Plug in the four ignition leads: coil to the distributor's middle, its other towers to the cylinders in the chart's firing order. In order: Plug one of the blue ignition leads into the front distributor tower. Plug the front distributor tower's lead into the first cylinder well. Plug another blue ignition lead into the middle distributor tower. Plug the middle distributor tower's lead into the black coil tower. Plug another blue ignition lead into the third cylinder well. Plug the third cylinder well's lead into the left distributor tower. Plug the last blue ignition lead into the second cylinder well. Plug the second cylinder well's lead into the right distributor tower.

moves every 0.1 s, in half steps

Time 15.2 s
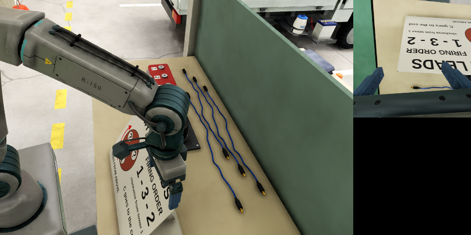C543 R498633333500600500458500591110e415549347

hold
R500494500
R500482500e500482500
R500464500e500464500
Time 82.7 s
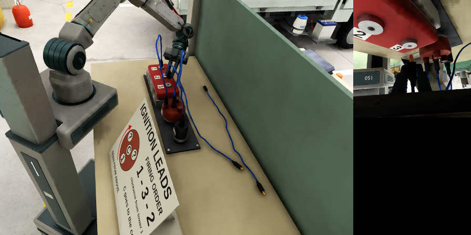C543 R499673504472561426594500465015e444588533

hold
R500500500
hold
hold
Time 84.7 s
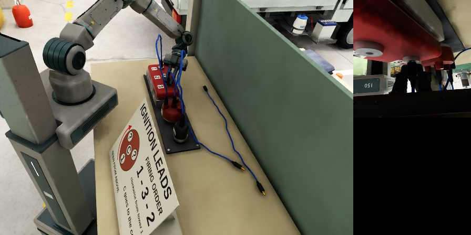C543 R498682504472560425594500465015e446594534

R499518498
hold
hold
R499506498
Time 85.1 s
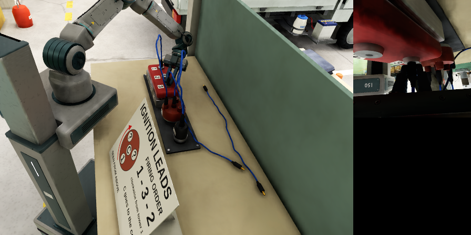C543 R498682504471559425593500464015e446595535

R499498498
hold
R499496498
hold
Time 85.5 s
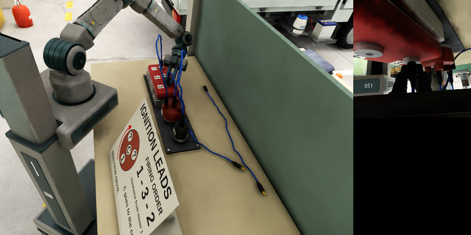C543 R498682504472561426594500465015e446594534

hold
R500498500500500500514
R500498500500500500509
hold
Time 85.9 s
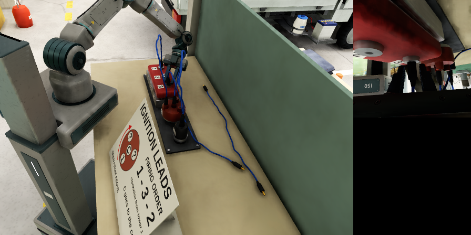C543 R498681503472561426594500465024e446594534

hold
R500502500
hold
hold
hold
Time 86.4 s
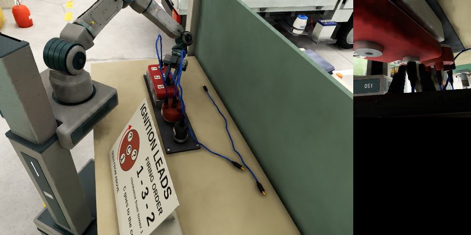C543 R498682503472561426594500465024e446594534

R516480523502494499500
R536460542510486497500
R573450531526468494500
R604456503540452491500
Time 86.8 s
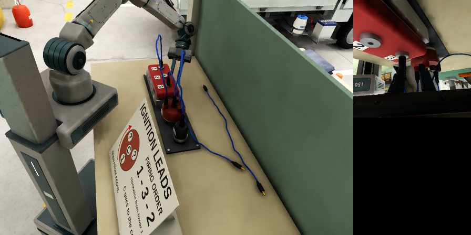C543 R509674509485570430598501480024e445589532

R623464478550442493500
R625472464553440499500e546404411
R619474453552438506500
R613472445549436509527
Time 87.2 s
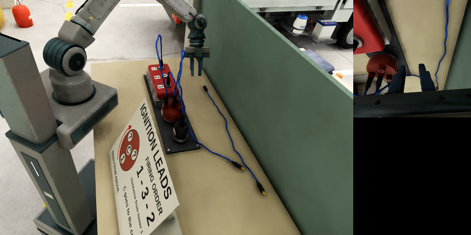C543 R533668501508591458597502522024e453571516

R602470439545432514500
R591470436539428516500
R575468430531424518500
R560466426524422517500
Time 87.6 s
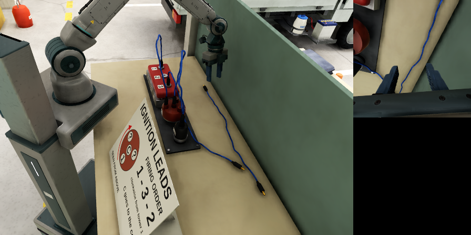C543 R551662488510599487573501568051e467561489

R541466424516420514500
R527466422510418511500
R515468421504418509500
R506470421503418505500
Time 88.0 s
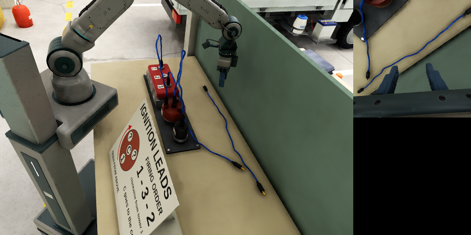C543 R556655474507600497531500595051e473559470

R498476423501418502500
R494480423501416502500
R492484424499416503500
R492492424499416503500
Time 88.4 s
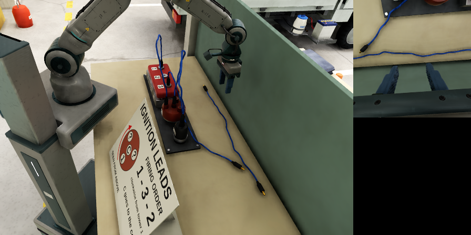C543 R555651456505600502466500594051e472556456

R492500424496418506500
R494508423494418510500
R498520423490420512500
R504532422484420512500
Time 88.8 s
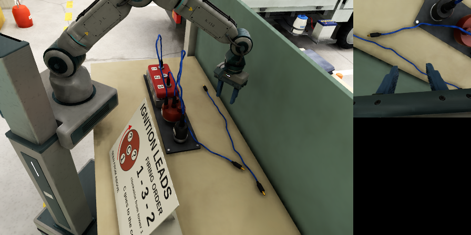C543 R554652442499600499424500565051e474558445

R511544423476422514500
R519554424467426514500
R530568425461430510500
R537576426454432507500
